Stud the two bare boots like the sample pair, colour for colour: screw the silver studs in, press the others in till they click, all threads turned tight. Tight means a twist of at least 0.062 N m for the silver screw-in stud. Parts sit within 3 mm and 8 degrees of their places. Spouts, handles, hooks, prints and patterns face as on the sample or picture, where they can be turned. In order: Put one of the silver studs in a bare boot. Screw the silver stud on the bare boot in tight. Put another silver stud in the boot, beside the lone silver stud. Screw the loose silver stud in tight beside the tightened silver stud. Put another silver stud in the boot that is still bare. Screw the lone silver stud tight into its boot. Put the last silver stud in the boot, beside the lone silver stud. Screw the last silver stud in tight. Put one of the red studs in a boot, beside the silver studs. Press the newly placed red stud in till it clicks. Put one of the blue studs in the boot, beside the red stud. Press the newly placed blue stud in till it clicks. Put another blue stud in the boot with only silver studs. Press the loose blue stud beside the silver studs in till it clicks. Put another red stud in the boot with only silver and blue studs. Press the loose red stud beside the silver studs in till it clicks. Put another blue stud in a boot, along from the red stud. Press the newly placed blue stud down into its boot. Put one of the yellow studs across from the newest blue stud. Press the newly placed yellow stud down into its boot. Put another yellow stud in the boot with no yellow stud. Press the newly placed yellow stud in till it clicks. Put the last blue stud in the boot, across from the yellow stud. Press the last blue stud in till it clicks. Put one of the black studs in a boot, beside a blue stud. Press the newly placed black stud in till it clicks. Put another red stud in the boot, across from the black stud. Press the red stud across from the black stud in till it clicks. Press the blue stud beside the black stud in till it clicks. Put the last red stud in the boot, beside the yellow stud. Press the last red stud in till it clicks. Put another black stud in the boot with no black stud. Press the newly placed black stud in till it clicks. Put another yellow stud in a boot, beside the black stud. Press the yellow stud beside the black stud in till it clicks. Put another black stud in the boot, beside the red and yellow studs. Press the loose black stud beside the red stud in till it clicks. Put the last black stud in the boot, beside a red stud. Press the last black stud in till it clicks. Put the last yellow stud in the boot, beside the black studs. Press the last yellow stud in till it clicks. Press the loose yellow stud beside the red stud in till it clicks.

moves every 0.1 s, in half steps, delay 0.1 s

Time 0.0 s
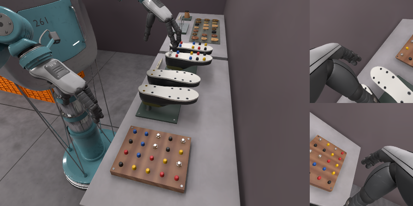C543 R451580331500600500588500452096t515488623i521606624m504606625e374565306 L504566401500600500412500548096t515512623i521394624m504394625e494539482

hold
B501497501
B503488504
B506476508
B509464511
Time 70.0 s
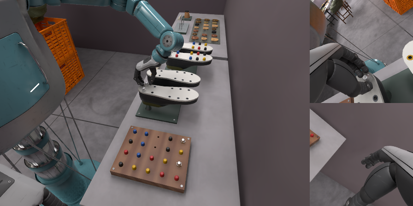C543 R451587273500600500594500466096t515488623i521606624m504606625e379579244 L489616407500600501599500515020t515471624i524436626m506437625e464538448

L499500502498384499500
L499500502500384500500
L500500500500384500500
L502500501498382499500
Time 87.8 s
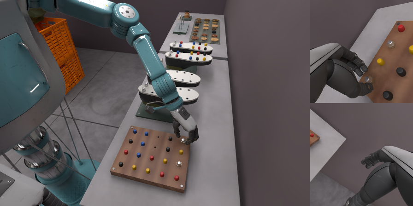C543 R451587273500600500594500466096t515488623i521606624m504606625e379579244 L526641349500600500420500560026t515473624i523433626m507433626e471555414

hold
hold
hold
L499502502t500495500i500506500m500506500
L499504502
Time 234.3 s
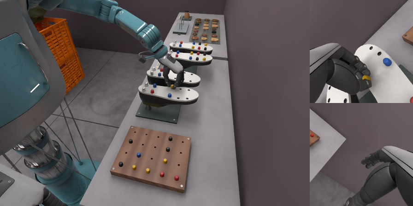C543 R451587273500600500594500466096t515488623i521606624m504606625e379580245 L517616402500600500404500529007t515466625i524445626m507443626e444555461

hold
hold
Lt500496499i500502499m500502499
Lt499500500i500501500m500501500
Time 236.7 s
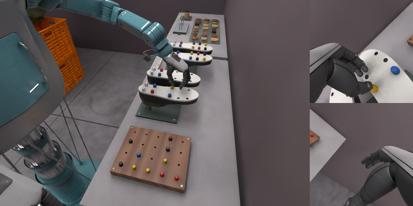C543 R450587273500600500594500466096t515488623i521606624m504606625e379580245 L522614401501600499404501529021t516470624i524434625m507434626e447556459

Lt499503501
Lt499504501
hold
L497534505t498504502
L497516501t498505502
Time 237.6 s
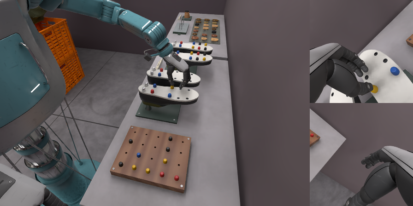C543 R451587273500600500594500466096t515488623i521606624m504606625e380580245 L522612399499600500404499529024t514474625i524434625m507434626e448556458

L479496403501512498500t501498499
L477516390500518500500
L478524388500520500500
L474532391500522500500t500499500
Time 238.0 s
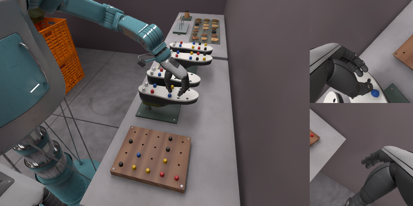C543 R451587273500600500594500466096t515488623i521606624m504606625e379580245 L518610381500600500407500536023t515472625i524434625m507434626e452562449

L476536392498524499500e518530432
L477542395498524499500
L479546396500524500500
L476552396500524500500
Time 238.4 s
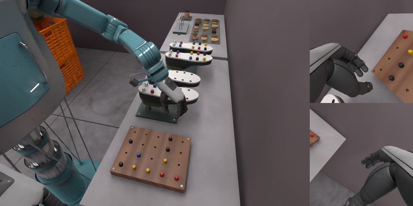C543 R451587273500600500594500466096t515488623i521606624m504606625e379579245 L514618358500600500414500551023t515472624i524434625m507434626e456569434

L479554400500522500500
L479560407500518500500
L481562417498516499500
L485560442
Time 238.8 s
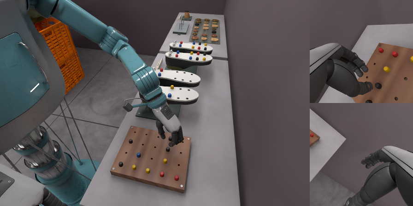C543 R451587273500600500594500466096t515488623i521606624m504606625e379579245 L509629337499600501423499564022t515471624i524434625m507434626e457575417

L493554467
L498542487
L499532497
L500518500
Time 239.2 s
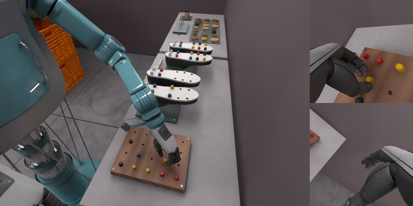C543 R451587273500600500594500466096t515488623i521606624m504606625e379579245 L507641329500600500426500567022t515471624i524434625m507434626e455578408

L500506500
hold
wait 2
L500502500t500495500i500505500m500506500
L502504501
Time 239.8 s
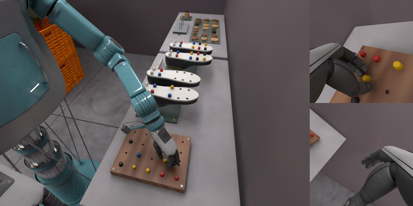C543 R451587273500600500594500466096t515488623i521606624m504606625e379579245 L507643328500600500426500567022t515471624i524434625m507434626e454579407

Lt500495500i500505500m500506499
Lt500495500i500505500m500506500
Lt500495500i500505500m500506500
L500502500t500499500i500506500m500501500
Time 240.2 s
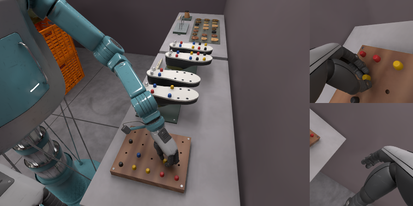C543 R451587273500600500594500466096t515488623i521606624m504606625e379579245 L507643329500600500426500567011t515467625i524440626m507441626e454579407

Lt500497499i499501500m500502499
Lt501492498i499502499m499504498
Lt501490497i499502498m499505498
L500500500i499504498
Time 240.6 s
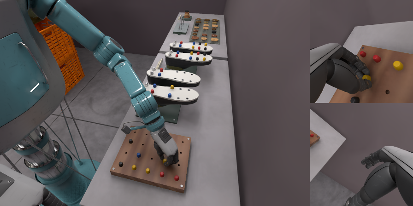C543 R451587273500600500594500466096t515488623i521606624m504606625e379579245 L507643329500600500426500567008t515466625i524442626m506443626e454579407

L500494500
L500482500
L502466508e514488521
L504452522
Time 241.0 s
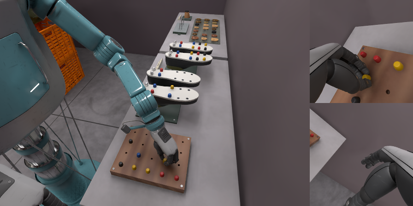C543 R451587273500600500594500466096t515488623i521606624m504606625e379579245 L507642329500600500426500567007t515465625i524442625m506443626e455579407

L508440545500496500500
L512432563500492500500
L513434577502488501500
L516440585501486503500
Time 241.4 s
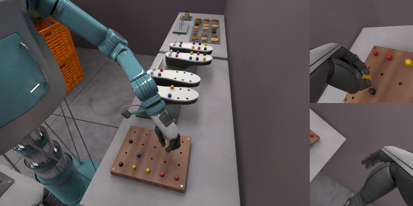C543 R451587273500600500594500466096t515488623i521606624m504606625e379580245 L509630337501600500424501565007t515465625i524442625m506443626e457575418

L515448590499486502500
L515452594500484500500
L516456597500484500500
L518458598500482500500t500492498
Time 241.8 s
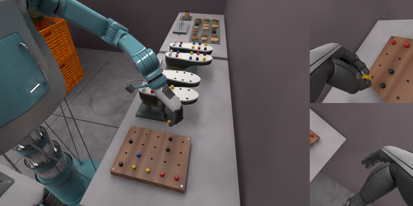C543 R451587273500600500594500466096t515488623i521606624m504606625e379580245 L512617358500600500417501555007t515465625i524442625m506443626e455568438

L517464600502482501500e486458569
L517468600502482501500e482454568
L518474602500482500500
L518478602500480500500
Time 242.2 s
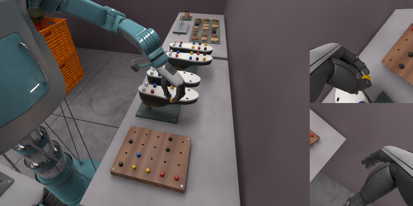C543 R451587273500600500594500466096t515488623i521606624m504606625e379579245 L515610377500600500411500546008t515465625i524442625m506443626e453561449

L520484603500482500500
L519490605502482501500
L519496605502482501500
L518502602500484500500
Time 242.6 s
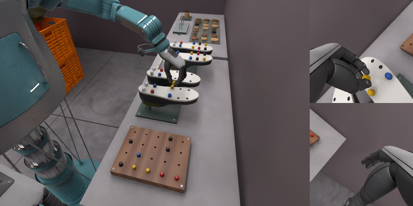C543 R451587273500600500594500466096t515488623i521606624m504606625e379579245 L519606399500600500406500533008t515465625i524442625m506443626e446552461

L515512590500486500500
L512520575500486500500
L509526548500486500500
L506524523500488500500
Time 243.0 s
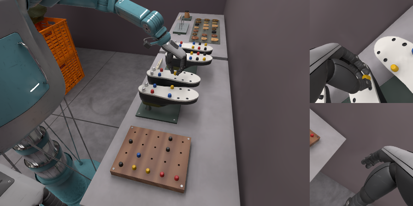C543 R451587273500600500594500466096t515488623i521606624m504606625e379579245 L522608418500600500403500522008t515465625i524442625m506443626e441546468

L502514508
L499506502
hold
hold
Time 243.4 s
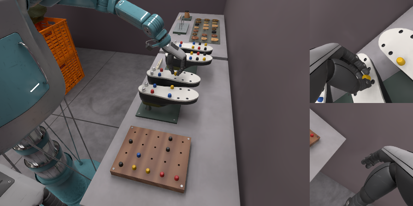C543 R451587273500600500594500466096t515488623i521606624m504606625e379579245 L522612421500600500401500517008t515465625i524442625m506443626e441546468

hold
L500510500
L501520503t499492497
L501522503
L500516500
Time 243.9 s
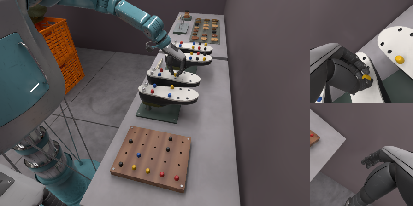C543 R451587273500600500594500466096t515488623i521606624m504606625e379579245 L522614422500600500401500517007t515465625i524442625m506443626e441547467

L501512498
L500510500
L500506500
hold
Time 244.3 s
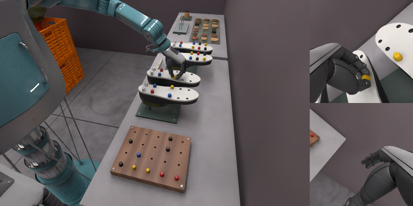C543 R451587273500600500594500466096t515488623i521606624m504606625e379579245 L522617421500600500402500517007t514465624i524443625m506443626e441549467

hold
Lt500496499i500502500m500502499
Lt501500500i500500501m500501500
Lt500501500i500499500m500499500
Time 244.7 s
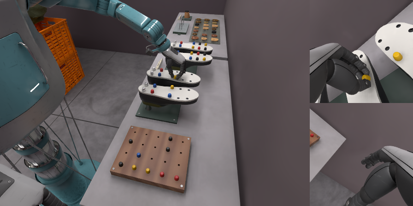C543 R451587273500600500594500466096t515488623i521606624m504606625e379579245 L522617421500600500401500517008t514466624i524442626m506443626e441549467

Lt500501500i500498499m500498500
Lt500502500i500497499m500497500
Lt500503500i500497500m500497500
Lt500505500i500494501m500493500
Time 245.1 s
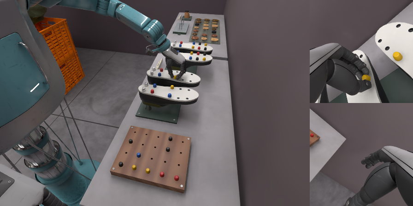C543 R451587273500600500594500466096t515488623i521606624m504606625e379579245 L522617421500600500401500517012t514467624i524441625m506441626e441549467

L500500500t501504500
Lt501502500i500497500
hold
hold
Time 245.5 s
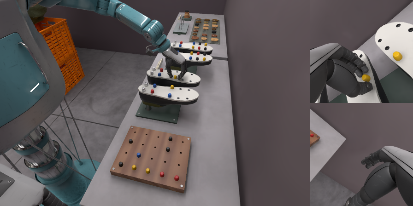C543 R451587273500600500594500466096t515488623i521606624m504606625e379579245 L522617421500600500401500517022t515472624i524435625m506434626e441549467

hold
L500494500
L500482500
L504474500
L513474498
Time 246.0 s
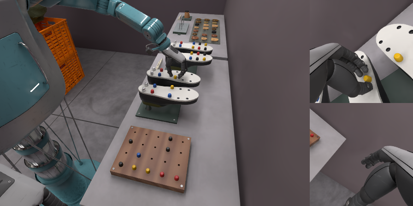C543 R451587273500600500594500466096t515488623i521606624m504606625e379579245 L522615421500600500401500517022t515472624i524435625m506434626e441548467

L519484494
L525498495
L522512498
L510522498
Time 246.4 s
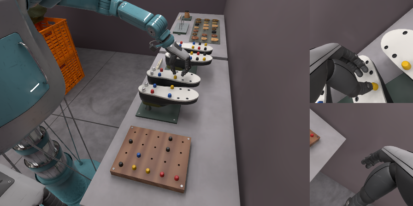C543 R451587273500600500594500466096t515488623i521606624m504606625e379579245 L527612421500600500401500517022t515472624i524435625m506434626e443549465

L501526503
L497536505
L496542507
hold
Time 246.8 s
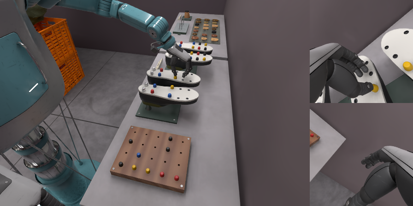C543 R450587273500600500594500466096t515488623i521606624m504606625e379579245 L527614421501600499402501517023t515473624i524435625m506434626e444551464

Lt500498500
hold
hold
L499518502t499498501
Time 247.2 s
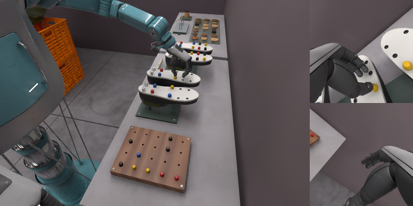C543 R450587273500600500594500466096t515488623i521606624m504606625e379579245 L527614421500600499402500517023t516472624i524435625m506434626e444551464

L498498495
L494478481
L483464464
L466466436501506498500t500501500e504492500
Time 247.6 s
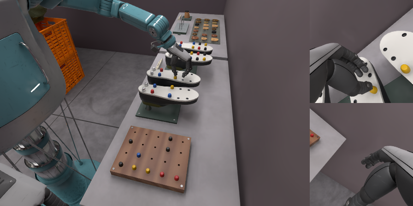C543 R451587273500600500594500466096t515488623i521606624m504606625e379580245 L526611418499600500402499517021t515471625i524435625m506434626e444550464

L453482414501512498500
L448496402500518500500
L447506399500520500500
L447512399500522500500
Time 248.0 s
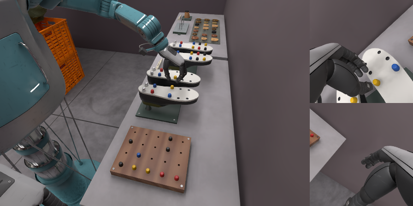C543 R451587273500600500594500466096t515488623i521606624m504606625e379580245 L517608400500600500404500527022t515472625i524435625m506434626e445552463

L447518399500524500500
L447524399499526502500
L448528402499526502500
L449532405500526500500
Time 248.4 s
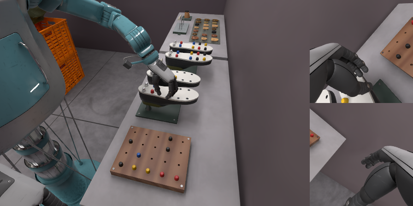C543 R451587273500600500594500466096t515488623i521606624m504606625e379579245 L506612379500600500410500543022t515472625i524435625m506434626e448560455

L449536405500526500500
L449540405498526499500e510540444
L451544406498524499500e509538441
L451548408500522500500
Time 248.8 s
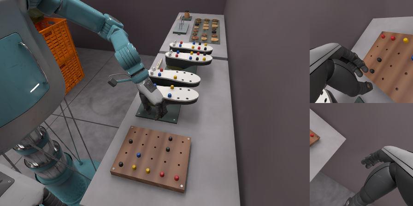C543 R451587273500600500594500466096t515488623i521606624m504606625e379580245 L495620359500600500419500559022t515472625i524435625m506434626e450570443

L452552411499520502500
L457560420500518500500
L461564429500516500500
L473560449
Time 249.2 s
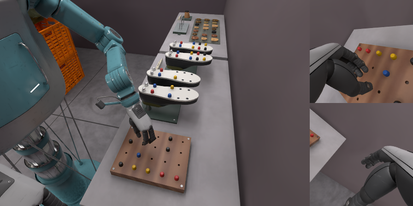C543 R451587273500600500594500466096t515488623i521606624m504606625e379580245 L486631341500600501428500570022t515472625i524435625m506434626e450578430

L484552471
L493540487
L497530496
L500518500
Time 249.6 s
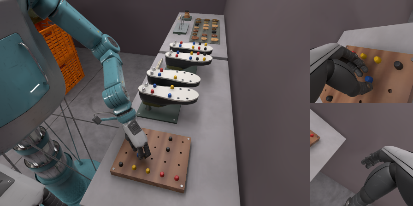C543 R451587273500600500594500466096t515488623i521606624m504606625e379580245 L483641335500600500430500572022t515472625i524435625m506434626e447583422

hold
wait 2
Lt501493500i500505500m500506500
L500502500
Lt500493500i500505500m500506500
